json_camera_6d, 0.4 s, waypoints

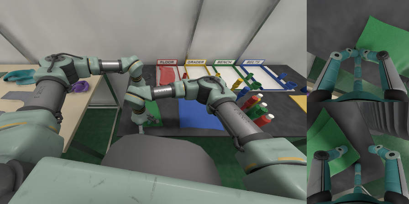R -59 134 582, 4 66 75, -86 40 -31, 59, tips 0 -37 147, 32 19 147, -33 19 147. L -87 -50 700, 4 54 84, 91 33 -25, 2, tips 0 12 144, 6 -3 142, -7 -4 143. Base. Head 8 52. Camera 1381, 0 -61 -79
{"right": {"position": [-0.059, 0.134, 0.582], "rotation": [0.504, 0.630, -0.590, -0.863, 0.402, -0.308], "gripper": 0.059, "thumb": [0.000, -0.037, 0.147], "index": [0.032, 0.019, 0.147], "middle": [-0.033, 0.019, 0.147]}, "left": {"position": [-0.087, -0.050, 0.700], "rotation": [0.413, -0.772, 0.483, 0.910, 0.328, -0.253], "gripper": 0.002, "thumb": [0.000, 0.012, 0.144], "index": [0.006, -0.003, 0.142], "middle": [-0.007, -0.004, 0.143]}, "base": [0.000, 0.000, 0.000], "head": [0.141, 0.908]}

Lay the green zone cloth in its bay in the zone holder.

{"right": {"position": [-0.051, 0.136, 0.583], "rotation": [0.505, 0.629, -0.591, -0.862, 0.400, -0.310], "gripper": 0.059, "thumb": [0.000, -0.038, 0.147], "index": [0.032, 0.019, 0.147], "middle": [-0.033, 0.019, 0.147]}, "left": {"position": [-0.087, -0.050, 0.700], "rotation": [0.413, -0.772, 0.484, 0.910, 0.328, -0.253], "gripper": 0.004, "thumb": [0.000, -0.003, 0.135], "index": [-0.012, 0.006, 0.130], "middle": [0.011, 0.006, 0.130]}, "base": [0.000, 0.000, 0.000], "head": [0.140, 0.908]}
